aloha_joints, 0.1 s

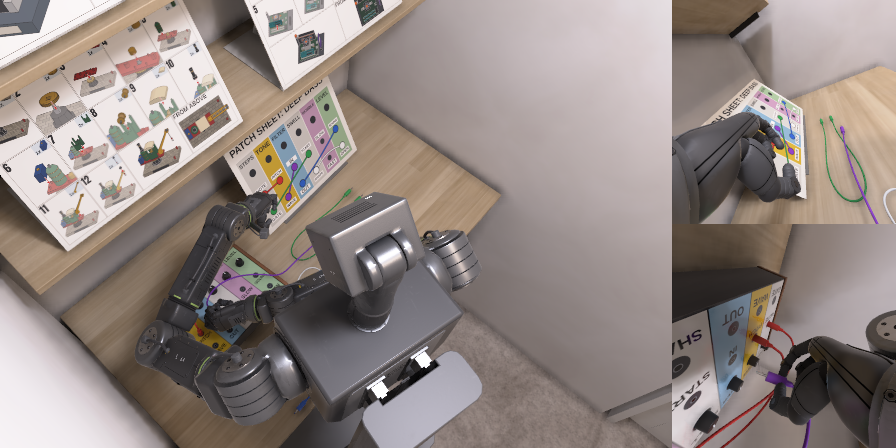R joints 30 12 -85 98 -25 -29 -16, 389 186 925, 87 31 -37, -34 94 0, 2, tips 15 27 90, 19 46 92, 5 38 52, -8 36 46, -19 36 43. L joints 43 23 -57 99 56 -53 10, 494 -61 1004, -7 -32 -95, -63 75 -21, 12, tips 14 -22 90, 14 -57 91, 5 -36 62, -9 -34 55, -18 -32 50. Torso joints 841. Base. Camera -154 258 2187, 39 -32 -86, -56 -83 6
[0.758, 0.400, -1.003, 1.726, 0.973, -0.925, 0.174, 0.15, 0.014, -0.022, 0.090, 0.014, -0.057, 0.091, 0.005, -0.036, 0.062, -0.009, -0.034, 0.055, -0.018, -0.032, 0.050, 0.515, 0.211, -1.484, 1.704, -0.441, -0.506, -0.287, 0.03, 0.015, 0.027, 0.090, 0.019, 0.046, 0.092, 0.005, 0.038, 0.052, -0.008, 0.036, 0.046, -0.019, 0.036, 0.043, 0.841, 0.000, 0.000, 0.000]

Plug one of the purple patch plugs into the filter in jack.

[0.758, 0.400, -1.003, 1.726, 0.973, -0.925, 0.174, 0.15, 0.014, -0.022, 0.090, 0.014, -0.057, 0.091, 0.005, -0.036, 0.062, -0.009, -0.034, 0.055, -0.018, -0.032, 0.049, 0.512, 0.217, -1.483, 1.708, -0.443, -0.505, -0.286, 0.00, 0.016, 0.036, 0.087, 0.018, 0.037, 0.087, 0.005, 0.038, 0.052, -0.009, 0.036, 0.047, -0.018, 0.036, 0.042, 0.841, 0.000, 0.000, 0.000]
